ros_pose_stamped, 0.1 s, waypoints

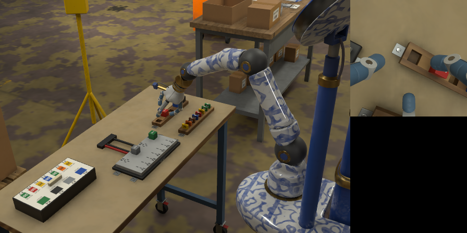R 654 -97 91, 53 0 -85, 0 -100 0, 63, tips 0 -41 147, 33 20 146, -33 20 146. Base. Camera -268 1288 1023, 46 -73 -50, -86 -51 -3
pose: {position: {x: 0.6536, y: -0.0965, z: 0.0914}, orientation: {x: 0.961, y: 0.001, z: 0.275, w: 0.002}}
gripper: {position: 0.0626}
thumb: {thumb_x: 0.0000, thumb_y: -0.0409, thumb_z: 0.1466}
index: {index_x: 0.0331, index_y: 0.0196, index_z: 0.1465}
middle: {middle_x: -0.0332, middle_y: 0.0196, middle_z: 0.1463}
base: {forward: 0.0000, left: 0.0000, turn_left: 0.000}

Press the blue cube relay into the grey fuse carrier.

pose: {position: {x: 0.6731, y: -0.1930, z: 0.0909}, orientation: {x: 0.961, y: -0.003, z: 0.278, w: 0.004}}
gripper: {position: 0.0622}
thumb: {thumb_x: 0.0000, thumb_y: -0.0394, thumb_z: 0.1465}
index: {index_x: 0.0330, index_y: 0.0195, index_z: 0.1469}
middle: {middle_x: -0.0337, middle_y: 0.0196, middle_z: 0.1461}
base: {forward: -0.0005, left: -0.0006, turn_left: 0.000}
